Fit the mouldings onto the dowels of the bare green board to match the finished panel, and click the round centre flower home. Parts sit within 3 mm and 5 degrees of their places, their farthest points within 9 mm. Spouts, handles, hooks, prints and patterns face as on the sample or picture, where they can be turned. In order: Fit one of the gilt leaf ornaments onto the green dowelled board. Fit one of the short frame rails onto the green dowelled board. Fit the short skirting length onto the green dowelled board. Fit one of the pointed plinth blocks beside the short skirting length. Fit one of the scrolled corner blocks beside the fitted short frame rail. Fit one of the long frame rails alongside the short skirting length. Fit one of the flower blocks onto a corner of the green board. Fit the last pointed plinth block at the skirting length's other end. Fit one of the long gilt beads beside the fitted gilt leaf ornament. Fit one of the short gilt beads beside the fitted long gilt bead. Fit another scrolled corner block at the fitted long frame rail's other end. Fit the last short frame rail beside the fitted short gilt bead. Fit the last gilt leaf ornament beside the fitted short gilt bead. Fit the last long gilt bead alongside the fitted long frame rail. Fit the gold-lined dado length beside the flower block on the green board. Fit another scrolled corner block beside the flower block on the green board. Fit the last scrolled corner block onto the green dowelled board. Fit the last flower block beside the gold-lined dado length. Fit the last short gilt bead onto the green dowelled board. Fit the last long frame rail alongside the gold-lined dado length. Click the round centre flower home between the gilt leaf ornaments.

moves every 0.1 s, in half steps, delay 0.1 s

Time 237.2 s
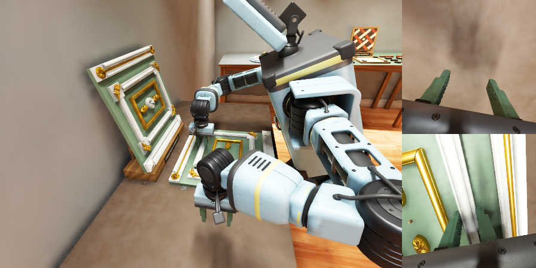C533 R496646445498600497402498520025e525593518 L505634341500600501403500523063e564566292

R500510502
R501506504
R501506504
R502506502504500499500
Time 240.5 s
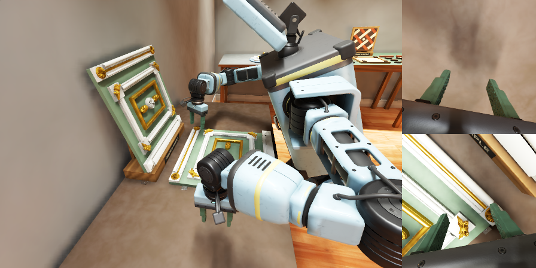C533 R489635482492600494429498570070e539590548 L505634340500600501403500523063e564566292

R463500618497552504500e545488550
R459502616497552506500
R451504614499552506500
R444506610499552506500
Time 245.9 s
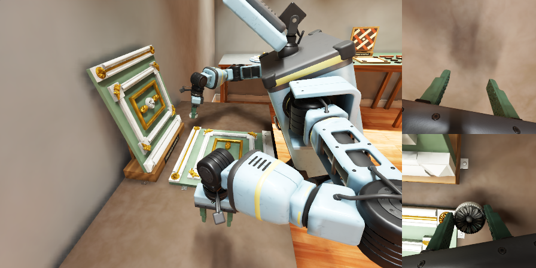C533 R484635509477597498489499599050e553589563 L505634340500600501403500523063e564566292

R573500393500468500500
R568502390500468500500
R564504389500468498500
R560506389500468498500e452514446
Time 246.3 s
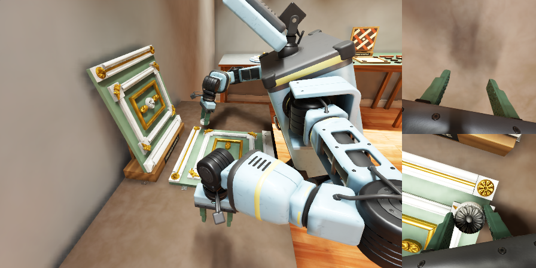C533 R500634486478597493465499594050e549593558 L505634340500600501403500523063e564566292

R558506387500466500500
R555506386500466500500
R553510384500468498500
R548512391498470500500
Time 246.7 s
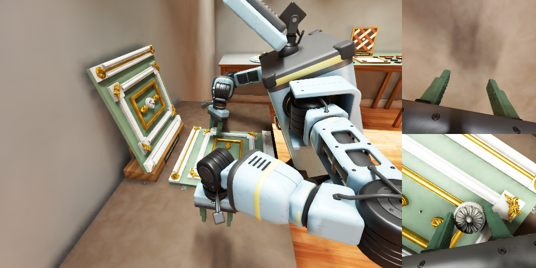C533 R513636462481597488443499582050e538597544 L505634340500600501403500523063e564566292

R540516406498474500500
R532522425500478500500
R523526444500484500500
R512526466498492500500
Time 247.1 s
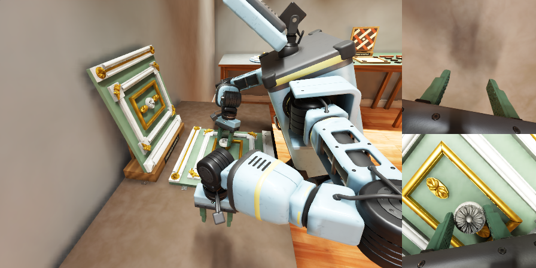C533 R523639442484597484427499569050e531601527 L505634340500600501403500523063e564566292

R504526487
R500520498500500500500
hold
hold
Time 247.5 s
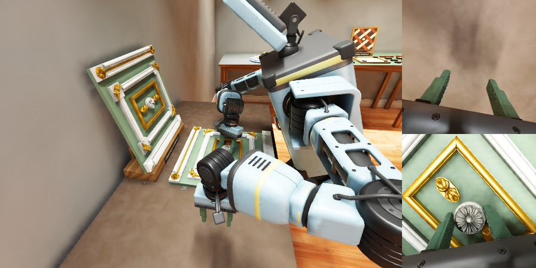C533 R524645437484597483425499566050e531604523 L505634340500600501403500523063e564566292

hold
R500502502e497494504
R500506502500498500500
R500510502
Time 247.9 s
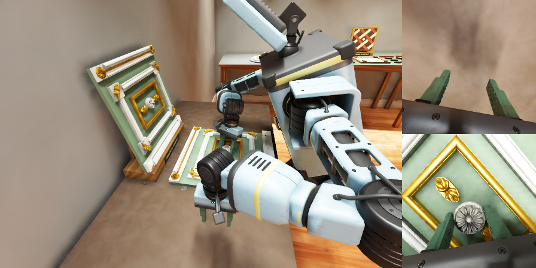C533 R524645437484597483425499566050e531604523 L505634340500600501403500523063e564566292

R500510502
R500510500
R500510500
R500510500
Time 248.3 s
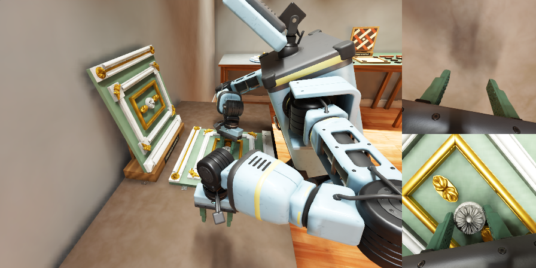C533 R524647438484597483424499566050e531604524 L505634340500600501403500523063e564566292

R500510500
R500510500
R500510500
R500510500
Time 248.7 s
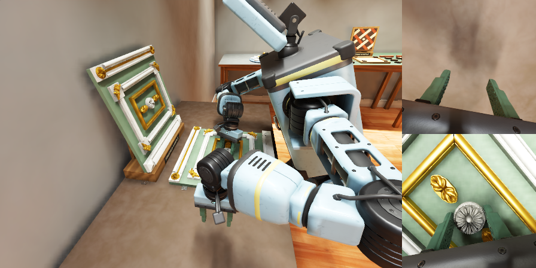C533 R525649438484597483424499565050e532606524 L505634340500600501403500523063e564566292

R500510500
R500514500
R500516500
hold
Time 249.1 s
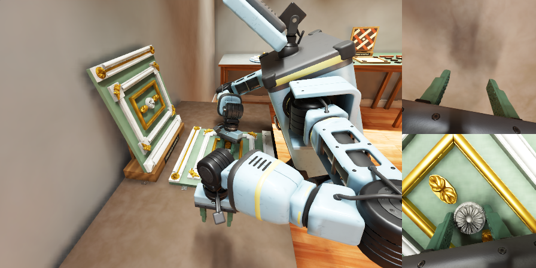C533 R524650438484597483424499565050e532606524 L505634340500600501403500523063e564566292

hold
R500508500500500500500
R500502500
R500500500
hold
R500498500
hold
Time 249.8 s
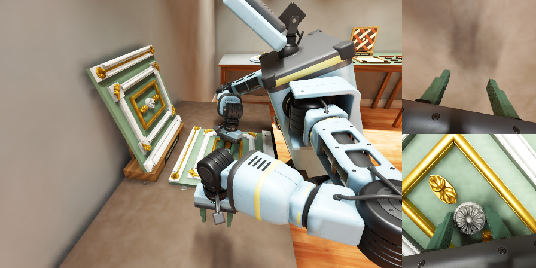C533 R524650438484597483424499565050e532606524 L505634340500600501403500523063e564566292

hold
R500500500
R500502500500500500520
hold
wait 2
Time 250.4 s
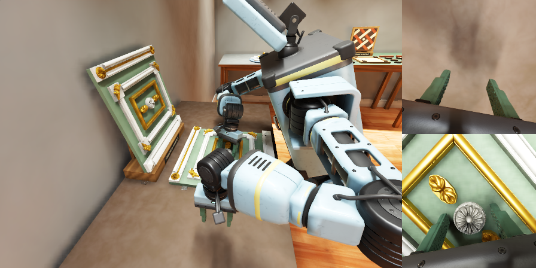C533 R524650437484597483424499565070e532606524 L505634340500600501403500523063e564566292

R500498500
R500490500
R500478500
R500466500
R500460502500500500539
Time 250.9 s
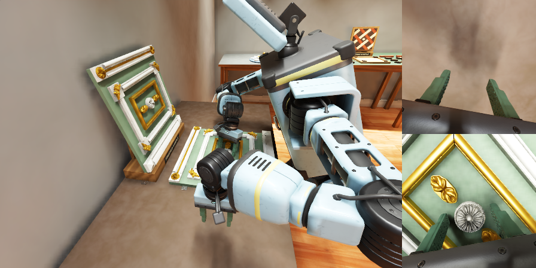C533 R524648438484597483424499566070e532605524 L505634340500600501403500523063e564566292

R500458516
R501458538502500500500
R502468562504498497500
R503482584e526474577
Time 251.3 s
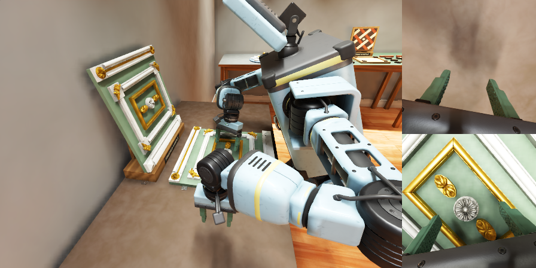C533 R524639441484597483425499566105e531601527 L505634340500600501403500523063e564566292

R506486604503500496500
R512484619505500495500
R514486623505500495500
R517488625505500495500
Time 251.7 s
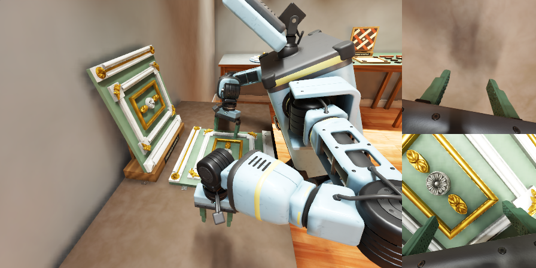C533 R526635463487598486424499565109e540595547 L505634340500600501403500523063e565566292

R521490624505500495500
R525492624505498495500
R529496623505498495500e619454577
R533496623505500495500
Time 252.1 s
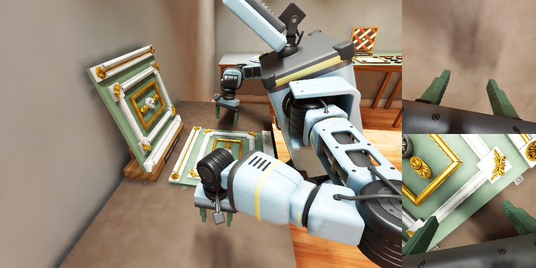C533 R530633490490599490423499564109e562588568 L505634340500600501403500523063e565566292

R534498621505500495500
R536500620505500495500
R540502620505500495500
R544504619505500495500
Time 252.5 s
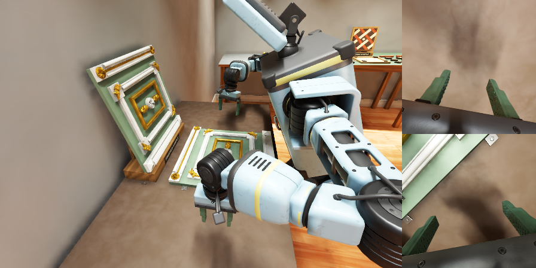C533 R537632517494600493423499564109e590578580 L505634340500600501403500523063e564566292

R546504617505500495500
R548504617507500495500
R546506603505498495500
R540506586504498497500
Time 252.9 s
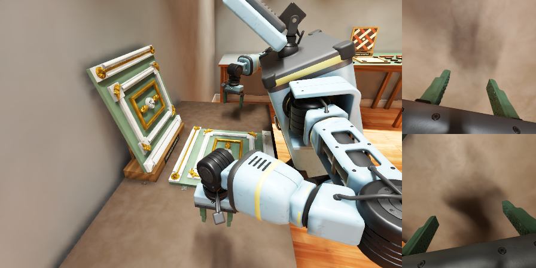C533 R546634542497600497423500564109e615567580 L505634340500600501403500523063e564566292

R529504563504500497500e543482488
R520502544e531492492
R511502521
hold
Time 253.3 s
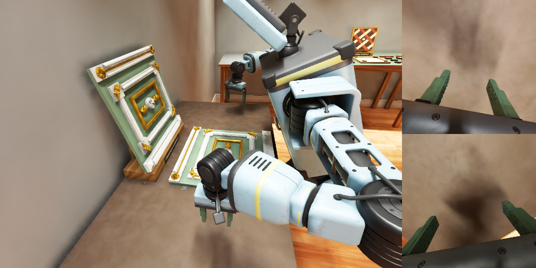C533 R553635557499600499423500564109e626562578 L505634340500600501403500523063e564566292

R500500500
hold
hold
hold
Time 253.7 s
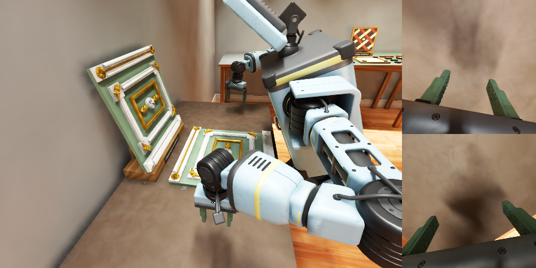C533 R553635558499600499423500564109e627562578 L505634340500600501403500523063e564566292

hold
hold
hold
hold
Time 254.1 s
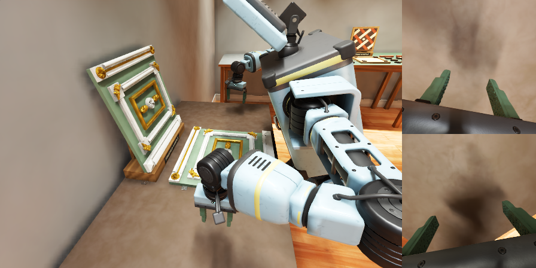C533 R553635558499600499423500564109e627562578 L505634340500600501403500523063e564566292

done
